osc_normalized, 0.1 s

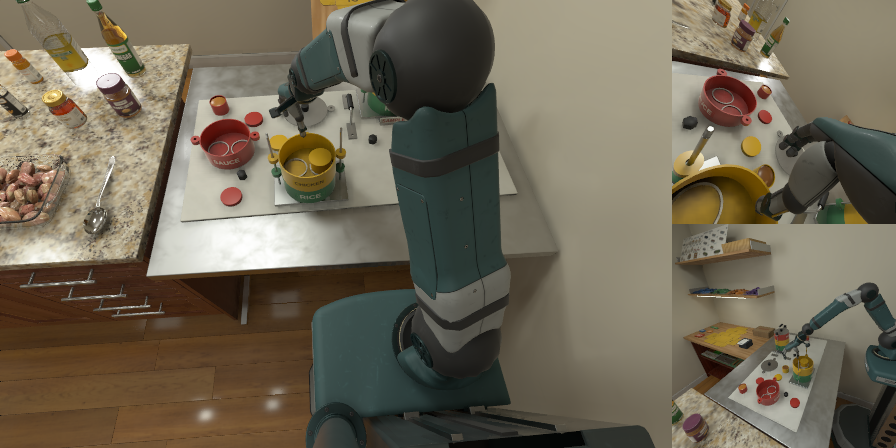R 614 227 181, 0 -4 -100, 91 41 -2, 70, tips 15 4 124, 24 89 126, 7 88 126. Base. Head -4 62. Camera 4 168 764, 46 -3 -88, -7 -100 0

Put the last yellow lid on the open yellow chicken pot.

[0.103, 0.081, -0.049, 0.000, 0.000, 0.000, -0.44, 0.000, 0.007, 0.000, 0.000, 0.000, 0.000, 0.000, 0.000, 0.000, 0.000, 0.000, 0.000, 0.000, 0.000]
